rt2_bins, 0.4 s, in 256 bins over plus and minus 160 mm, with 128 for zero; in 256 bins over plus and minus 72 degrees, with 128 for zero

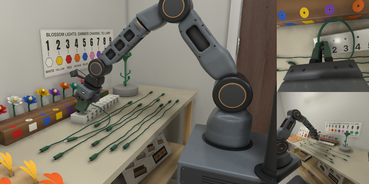R 607 30 62, 48 2 -88, 3 -100 -1, 10. Base. Camera 51 790 366, 37 -89 -25, -92 -38 0

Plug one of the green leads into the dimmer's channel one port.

0 128 128 124 128 128 128 254 128 128 128
